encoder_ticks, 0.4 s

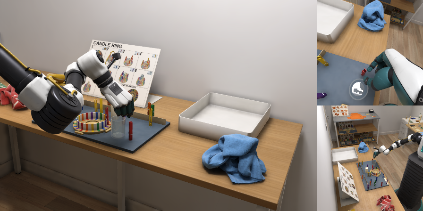R joints -8 48 112 14 -101 135, 361 -522 125, 40 -2 -92, -43 -89 -17, 6, tips 15 32 124, 16 62 125, 6 44 74, -10 40 66, -21 39 59. Torso joints 461. Base. Camera -733 -788 586, 93 12 -36, 14 -99 3
1957,2591,3318,2203,897,3586,6,15,32,124,16,62,125,6,44,74,-10,40,66,-21,39,59,461,0,0,2048

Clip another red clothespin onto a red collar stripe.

2003,2528,3285,2141,813,3682,6,15,32,124,15,62,125,6,44,73,-10,40,66,-21,39,59,461,0,0,2048
